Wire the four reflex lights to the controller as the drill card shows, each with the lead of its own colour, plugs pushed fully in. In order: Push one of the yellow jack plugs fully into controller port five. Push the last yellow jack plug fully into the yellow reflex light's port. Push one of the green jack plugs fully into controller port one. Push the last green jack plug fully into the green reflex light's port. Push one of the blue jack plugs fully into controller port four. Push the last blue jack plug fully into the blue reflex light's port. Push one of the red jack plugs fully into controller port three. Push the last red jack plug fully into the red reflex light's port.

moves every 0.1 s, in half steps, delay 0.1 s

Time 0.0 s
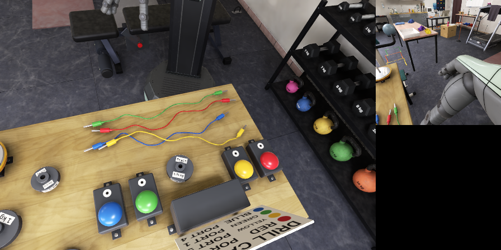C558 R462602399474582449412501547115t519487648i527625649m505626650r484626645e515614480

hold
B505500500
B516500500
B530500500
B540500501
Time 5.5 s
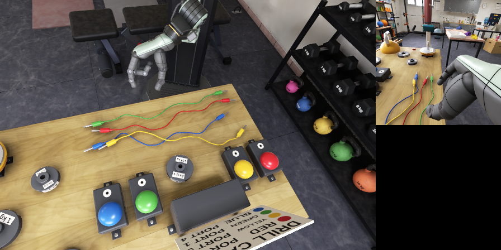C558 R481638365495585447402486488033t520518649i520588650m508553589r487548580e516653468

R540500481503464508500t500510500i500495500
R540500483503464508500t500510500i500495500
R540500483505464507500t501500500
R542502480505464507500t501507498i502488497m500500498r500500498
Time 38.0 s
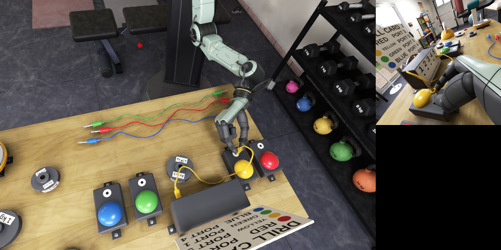C558 R556656321529552420406501466000t520542648i522568649m508553581r486549572e532649455

R500528498502500502500
R500526498m500500497r500501497
R500524498
R502530498m500501498r500501498
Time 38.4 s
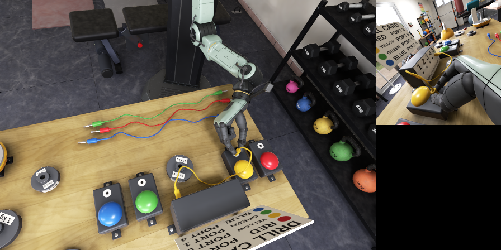C558 R556658321529552420406500466000t520542648i522568649m508553577r486550569e531649455

R502534498
R502534498
hold
R501532496
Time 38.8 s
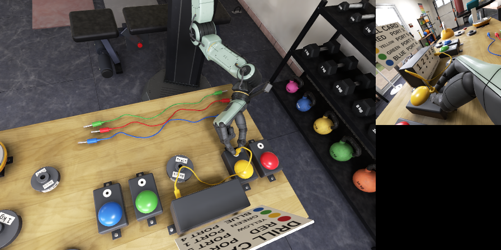C558 R556659321529551419406500466000t523543648i523568649m508554576r486551568e531649456

hold
R501530496
R501522496
R501512496t500521492i503479491r500501500
R501506496t500507498i501493498r500501500
R501502496t501500500i500501500r500499500
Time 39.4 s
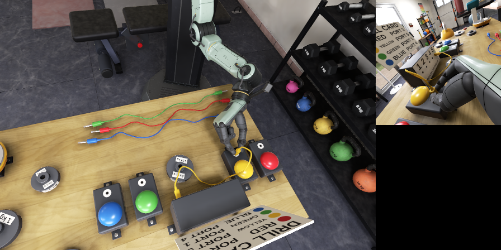C558 R556659321529552420406500466000t522542648i522569649m508554576r486552568e531649456

R501502496t501499500r500499500
R500502500
R492496519500494502500t501499500i500500499
R483488541503488504500t501498500i500502500
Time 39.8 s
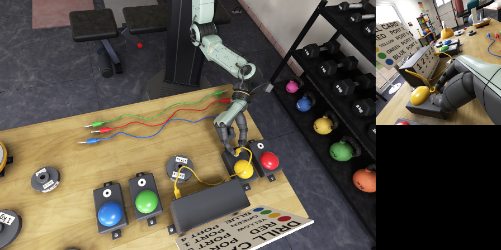C558 R556659322529553421406500465003t523540648i522571650m508554576r486551568e530650457

R476480560503486506500t500498500i500502500
R472478566503482506500t498497500i499504500m500499506r500499505
R474478562503478508500t497496500i498505500m500500507r500499506
R477478556503476508500m500499506r500500508
